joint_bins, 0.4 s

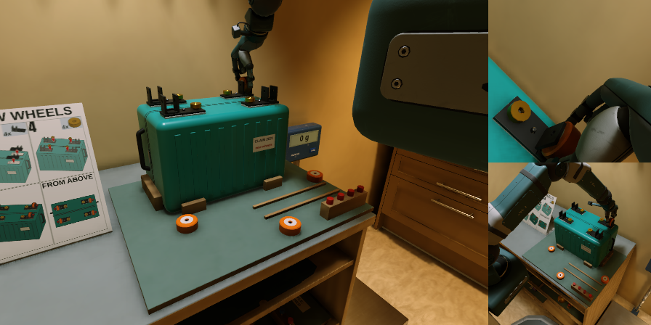R joints 20 52 83 8 -12, 705 -221 284, -2 -12 -99, 98 -17 0, 29, tips 14 15 125, 15 74 125, 6 45 64. Torso joints 853. Base. Camera 57 334 399, 69 -60 -41, -65 -76 1

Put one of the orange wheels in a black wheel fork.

128 128 128 128 128 109 129 119 128 129 139 128 128 127 131 128 128 128 128
